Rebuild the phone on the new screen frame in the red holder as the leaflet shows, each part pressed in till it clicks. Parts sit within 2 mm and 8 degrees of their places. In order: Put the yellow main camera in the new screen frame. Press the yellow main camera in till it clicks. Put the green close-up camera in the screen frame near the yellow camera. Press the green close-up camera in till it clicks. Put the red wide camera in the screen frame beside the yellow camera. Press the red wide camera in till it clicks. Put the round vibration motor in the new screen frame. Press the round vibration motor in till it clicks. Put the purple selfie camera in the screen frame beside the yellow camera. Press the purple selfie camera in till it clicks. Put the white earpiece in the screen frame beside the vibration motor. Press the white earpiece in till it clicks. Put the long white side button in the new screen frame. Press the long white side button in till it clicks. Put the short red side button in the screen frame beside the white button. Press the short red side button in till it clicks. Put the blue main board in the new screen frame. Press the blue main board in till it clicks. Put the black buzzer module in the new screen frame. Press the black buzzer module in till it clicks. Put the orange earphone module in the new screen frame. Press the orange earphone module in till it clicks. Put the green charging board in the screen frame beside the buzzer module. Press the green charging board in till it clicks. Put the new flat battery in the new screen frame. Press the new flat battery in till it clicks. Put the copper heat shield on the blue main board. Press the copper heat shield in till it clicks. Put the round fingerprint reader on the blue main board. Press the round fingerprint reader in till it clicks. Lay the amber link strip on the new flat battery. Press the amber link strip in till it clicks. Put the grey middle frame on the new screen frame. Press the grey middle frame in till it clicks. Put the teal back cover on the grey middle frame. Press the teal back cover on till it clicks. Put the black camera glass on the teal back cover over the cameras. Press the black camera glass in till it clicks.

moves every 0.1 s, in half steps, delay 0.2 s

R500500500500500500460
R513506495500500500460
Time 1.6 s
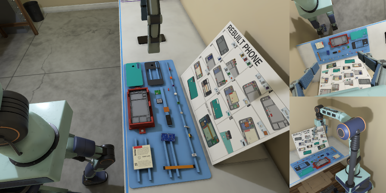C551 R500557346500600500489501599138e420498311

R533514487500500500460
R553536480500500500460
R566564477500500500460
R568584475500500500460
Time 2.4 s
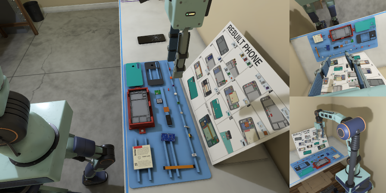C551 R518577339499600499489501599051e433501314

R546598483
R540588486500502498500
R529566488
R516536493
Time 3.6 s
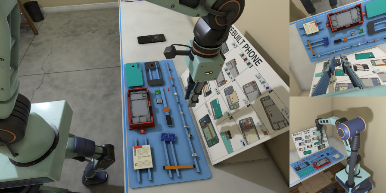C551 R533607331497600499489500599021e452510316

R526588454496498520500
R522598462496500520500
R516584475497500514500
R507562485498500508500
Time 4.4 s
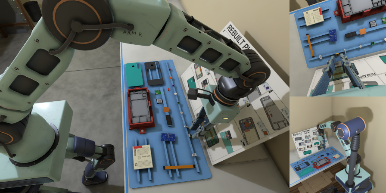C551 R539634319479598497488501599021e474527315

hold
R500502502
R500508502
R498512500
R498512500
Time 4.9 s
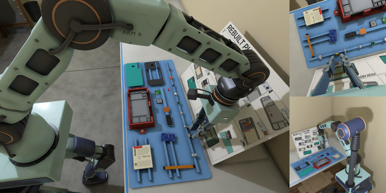C551 R539634319480598497488501599021e474528315

R500510500
R500510500
R500512500
R500512500
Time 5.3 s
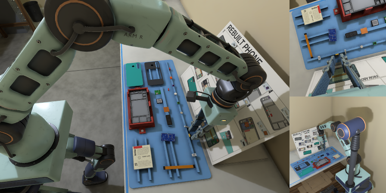C551 R539636319480598497488501599021e475528315

R500510500
R500506500
hold
hold
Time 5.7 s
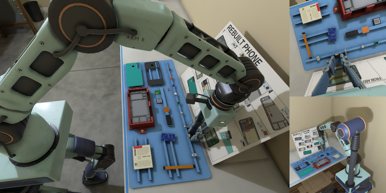C551 R539639319480598497488501599021e476529315

R500502500500500500490
hold
hold
R500500500500500500495
hold
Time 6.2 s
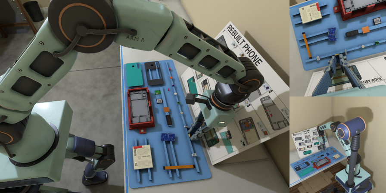C551 R539639319480598497488501599012e476529315

hold
R497484504500500498500
R492466511503502495500
R471456531508502483500
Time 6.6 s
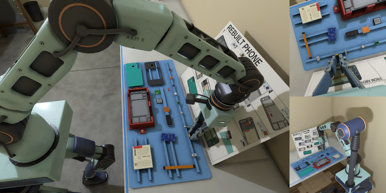C551 R539639319480598497488501599011e476529315

R451458551511502476500
R436466564514504470500
R435478566514504470500
R432484570514504470500
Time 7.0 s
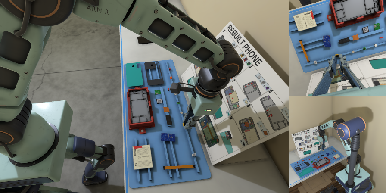C551 R531630327494600503490496599011e464517315

R430490571514504472500
R430496571514504472500
R430500571514502472500
R430502569514502470500
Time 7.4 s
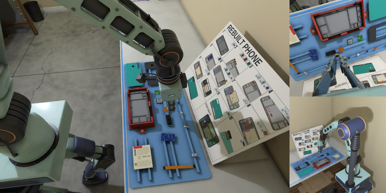C551 R517627343517598514491488599011e442504314

R436504564512504472500
R453504547510504482500
R474504527506500491500
R487506516503500495500
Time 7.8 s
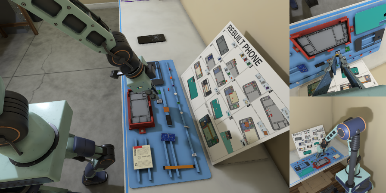C551 R502627357538590522490481598011e426499314

R486504518503500495500
R484504517503502495500
R485504515503502495500
R482506517
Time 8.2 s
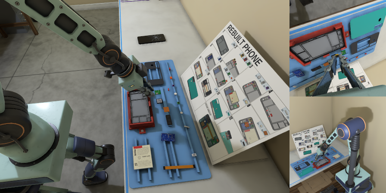C551 R499628362543587525489478597011e422499316

R485504515501500496500
R482508517501500496500
R479512522
R484512517500500498500
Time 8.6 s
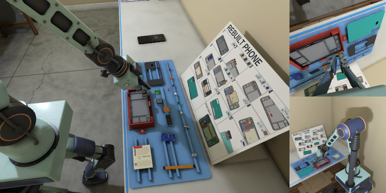C551 R496629365545586526489477597011e419499319

hold
hold
hold
R500502502500500498500
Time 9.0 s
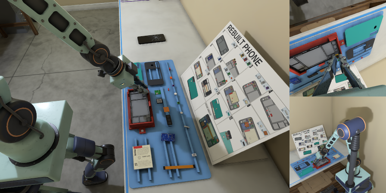C551 R493631367546585526489477597011e417499324

R499504504503502496500
R499504504503502496500
R502504500
hold
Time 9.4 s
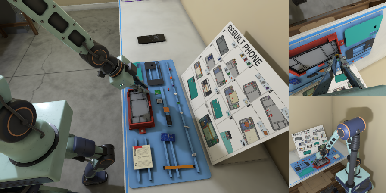C551 R493632368548584526489476596011e417500326

R500502500
R500502500
R500502500
hold
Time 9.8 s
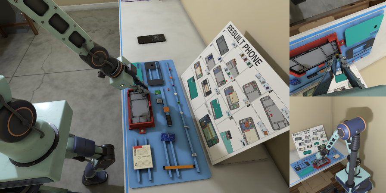C551 R493632368548583527489476596011e417500327

hold
R500500500500500500504
hold
hold
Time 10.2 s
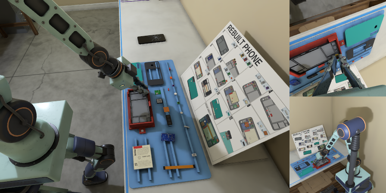C551 R493632368548583527489476596011e417500327

hold
R500498500
R500494502497498504500
R500490502494498509500
R502492500491498514500
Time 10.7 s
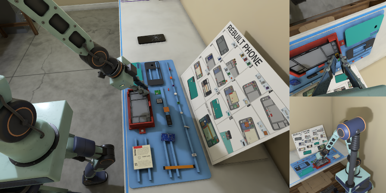C551 R493632368547584526488476596015e417500326

R502496500488498518500
R502498502487498522500
R499500504486496526500
R499500504484496527500
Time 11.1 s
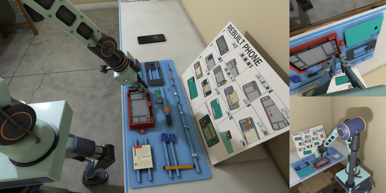C551 R493631368538590520490482598015e420500323

R499502504484496529500
R499502504484496529500
R499502504484496527500
R499502504484496525500
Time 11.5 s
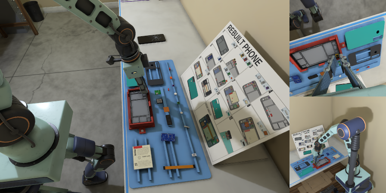C551 R493631369515599509490493599015e428502328

R500502502488498518500
R500500500494498511500
hold
R500500500
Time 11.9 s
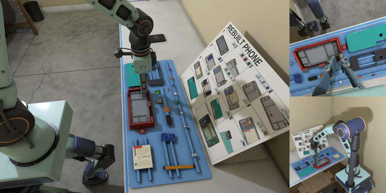C551 R493631369501600500488500599015e434505333

hold
hold
R499506494500506500485
R496512489498510500500
R498514491498508500500
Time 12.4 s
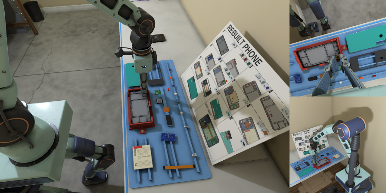C551 R493631369500600500488500599015e435506334

R499514496500502500500
R500514498500496500500
R500514500500490500500
R500518500
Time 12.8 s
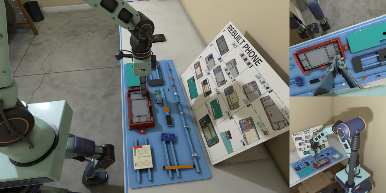C551 R493633368500600500492500600000e435506334

R500518498
hold
hold
R500512498
R500506498
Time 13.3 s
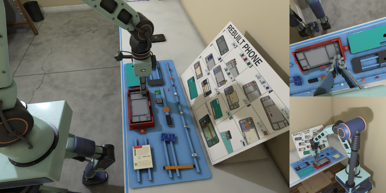C551 R493634368501600500489500599000e435506334

R500504498
hold
hold
R509490496500500500519
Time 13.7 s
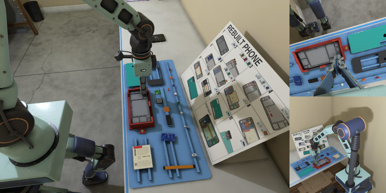C551 R493634368500600500489500599000e435506334

R522478492
R552474484
R579482476
R594494469
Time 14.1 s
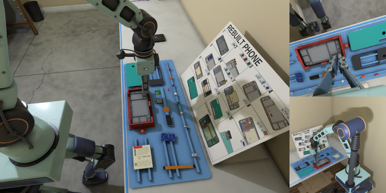C551 R498630366501600500488500599017e437506333

R597502467
R594510469
R588518471
R566522479
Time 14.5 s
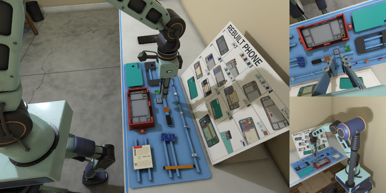C551 R519630359500600500488500599019e449513334

R540522486
R518514493
hold
hold
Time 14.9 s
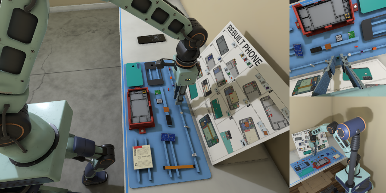C551 R528634355500600499488501599019e456517335

hold
hold
R500504500
R500510500
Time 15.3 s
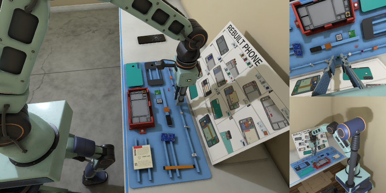C551 R529634355500600500488501599019e456518335

R500512500
R500512500
R498510500
R500508500
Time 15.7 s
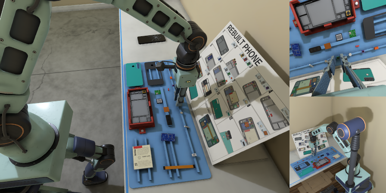C551 R529636355500600499488501599019e457518336

R500506500
hold
hold
R500502500500500502489
hold
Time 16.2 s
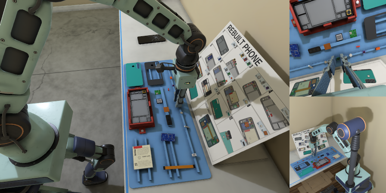C551 R528637355500600499488501599019e458519336

R500502500500500500500
hold
hold
hold
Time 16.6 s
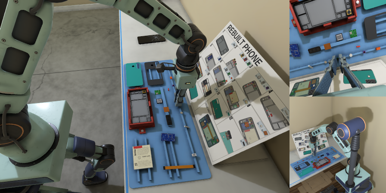C551 R528638355500600499488501599009e458519336

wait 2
R496484501
R485466503
R456460507
R426466513
R407478515
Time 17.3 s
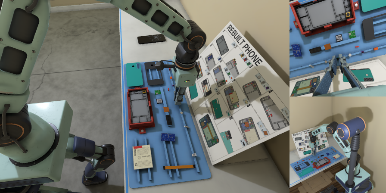C551 R527634356500600499489501599009e456517335

R403490516
R405502515
R409510514
R430516510
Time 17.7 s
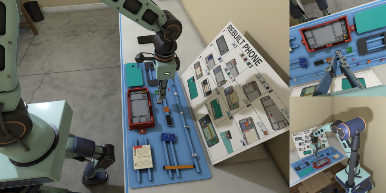C551 R506629359501600500488500599009e439507331

R458516508
R481510504
R494504501
hold
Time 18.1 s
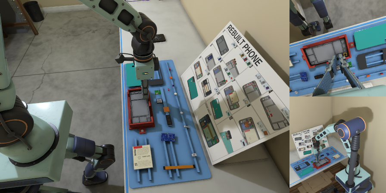C551 R494632361501600500489500599009e435505330

hold
hold
R502502500500500502500
R502506500
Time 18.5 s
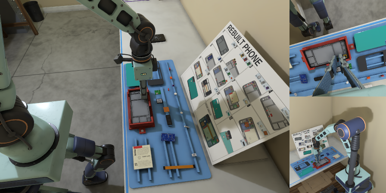C551 R493632362500600500488500599009e435505330

R502506500500500502500
R500506498
hold
R500504500
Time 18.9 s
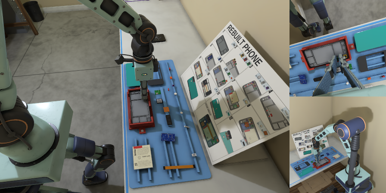C551 R494633362499600499488501599009e436506331

hold
R500502500
hold
hold
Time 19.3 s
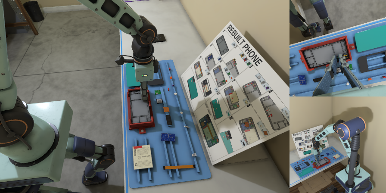C551 R494634361499600499488501599009e436506331

R500500500500500500504
hold
hold
hold
R500498500
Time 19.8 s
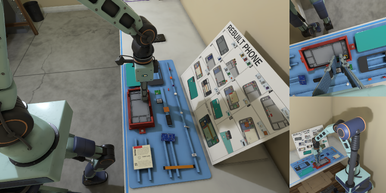C551 R494634361499600499488501599013e436506331

R504492501500500498500
R506484501
R504486501500500498500
hold
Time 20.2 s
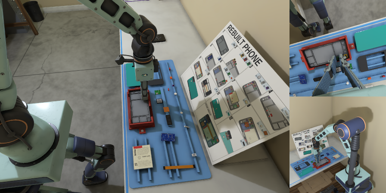C551 R494633362500600499488500599013e436505331

hold
hold
R497506495500500500487
R495510493
R497512495
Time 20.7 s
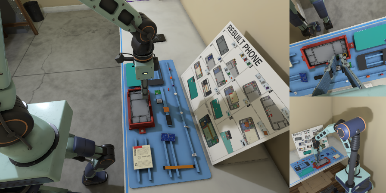C551 R494632362500600500488500599013e435505330

R500514500
R500514500
R500514500
R500516500
